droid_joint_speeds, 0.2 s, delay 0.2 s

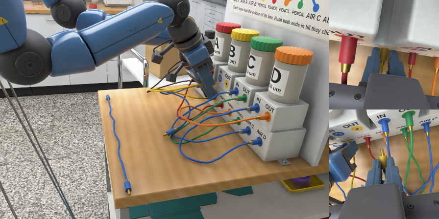R joints -19 11 98 -3 -77 21, 596 -56 151, 53 12 -84, -1 -99 -14, 11. L joints -17 23 64 -6 -57 20, 667 59 54, 52 -6 -86, 0 -100 7, 18. Torso joints 831. Base. Camera 285 -693 415, 26 85 -46, 96 -27 5

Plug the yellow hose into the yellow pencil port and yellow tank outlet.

[0.00, -0.01, 0.01, 0.00, 0.00, 0.00, 1.00, -0.12, -0.39, 1.01, -0.16, -0.65, 0.23, 0.82, 0.000, 0.000, 0.000, 0.00]
